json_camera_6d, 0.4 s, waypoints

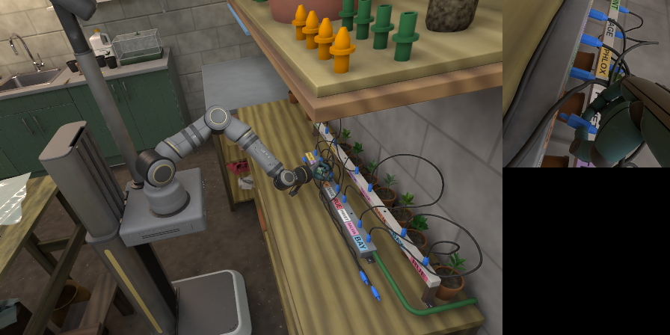R 311 27 1156, 94 32 11, 20 -79 57, 3, tips 13 28 91, 15 47 93, 6 38 52. Base. Camera 814, -13 -79 -60
{"arm": {"position": [0.311, 0.027, 1.156], "rotation": [-0.270, 0.518, 0.812, 0.203, -0.793, 0.574], "gripper": 0.003, "thumb": [0.013, 0.028, 0.091], "index": [0.015, 0.047, 0.093], "middle": [0.006, 0.038, 0.052]}, "base": [0.000, 0.000, 0.000]}

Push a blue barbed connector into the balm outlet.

{"arm": {"position": [0.310, 0.023, 1.153], "rotation": [-0.462, 0.625, 0.629, 0.147, -0.646, 0.749], "gripper": 0.000, "thumb": [0.016, 0.040, 0.085], "index": [0.018, 0.036, 0.086], "middle": [0.006, 0.038, 0.052]}, "base": [0.000, 0.000, 0.000]}
